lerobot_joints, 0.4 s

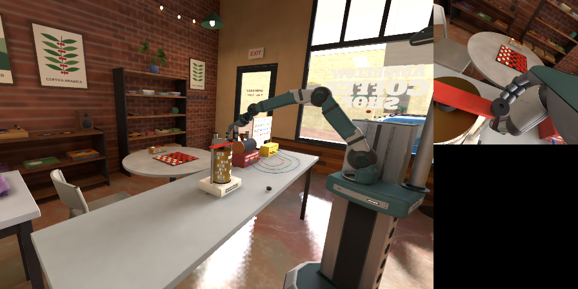R joints 67 32 78 31 23, 355 -618 307, 24 2 -97, 9 -100 0, 39, tips 14 20 124, 21 73 126, 4 74 125. Torso joints 594. Base. Camera 1091 363 550, -52 -82 -22, -85 53 4
{"j1.pos": 66.7, "j2.pos": 31.5, "j3.pos": 78.0, "j4.pos": 31.1, "j5.pos": 22.6, "grip.pos": 40, "thumb_x.pos": 14.2, "thumb_y.pos": 19.6, "thumb_z.pos": 124.4, "index_x.pos": 20.5, "index_y.pos": 72.8, "index_z.pos": 125.6, "middle_x.pos": 4.2, "middle_y.pos": 74.0, "middle_z.pos": 125.2, "t1.pos": 594.4, "forward.pos": 0.0, "left.pos": 0.0, "turn_left.pos": 0.0}

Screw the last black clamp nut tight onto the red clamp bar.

{"j1.pos": 66.7, "j2.pos": 31.5, "j3.pos": 77.1, "j4.pos": 32.2, "j5.pos": 22.0, "grip.pos": 41, "thumb_x.pos": 15.6, "thumb_y.pos": 18.0, "thumb_z.pos": 124.5, "index_x.pos": 21.2, "index_y.pos": 75.3, "index_z.pos": 125.6, "middle_x.pos": 4.5, "middle_y.pos": 75.6, "middle_z.pos": 125.3, "t1.pos": 594.4, "forward.pos": -0.2, "left.pos": 0.0, "turn_left.pos": -0.1}
